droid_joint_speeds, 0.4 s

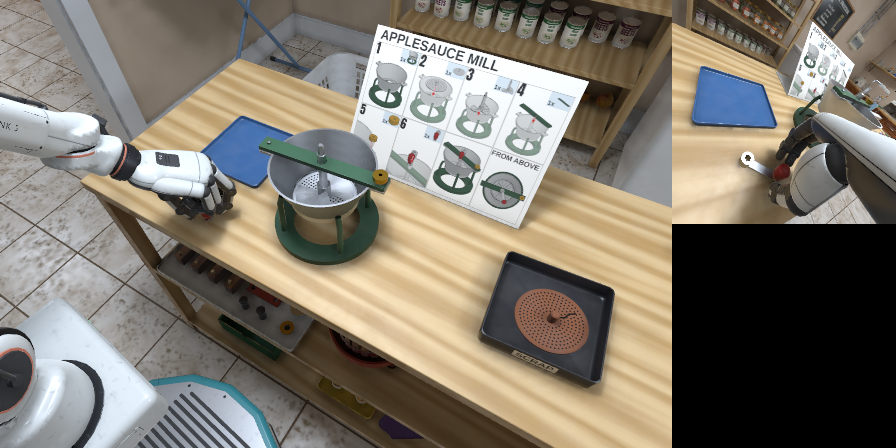R joints -34 4 137 -77 48 106, 487 136 34, 4 -3 -100, 84 -55 5, 39, tips 21 36 177, 34 97 178, 9 97 178, -14 57 94, -30 55 85. Torso joints 462. Base. Camera 212 -464 729, 46 40 -79, 62 -79 -3

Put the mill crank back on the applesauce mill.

[0.00, 0.00, 0.00, 0.00, 0.00, -0.01, 0.85, 0.000, 0.028, 0.000, 0.000, -0.026, 0.000, 0.000, -0.029, 0.000, 0.000, 0.000, 0.000, 0.000, 0.000, 0.000, 0.000, 0.000, 0.000, 0.000]
